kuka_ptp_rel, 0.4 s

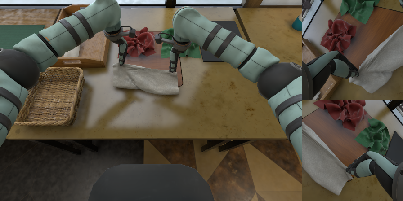R joints 72 31 -52 75 99 -114 97, 554 -87 65, -53 8 -84, 83 -13 -54, 0, tips 13 40 103, 20 38 104, 3 42 106. L joints 78 33 -57 64 102 -105 68, 588 118 74, -53 8 -84, -83 13 54, 0, tips 11 -31 106, 15 -41 105, 2 -38 106. Torso joints 193. Base. Head 0 52. Camera 164 0 542, 46 0 -89, 0 -100 0

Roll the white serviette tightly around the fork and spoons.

R: PTP_REL {A1 -0.10, A2 -2.91, A3 0.35, A4 -7.47, A5 -0.54, A6 1.85, A7 -5.39}
R: GRIP(0.3)
L: PTP_REL {A1 0.59, A2 -4.34, A3 -0.20, A4 -9.54, A5 -0.18, A6 0.38, A7 -5.01}
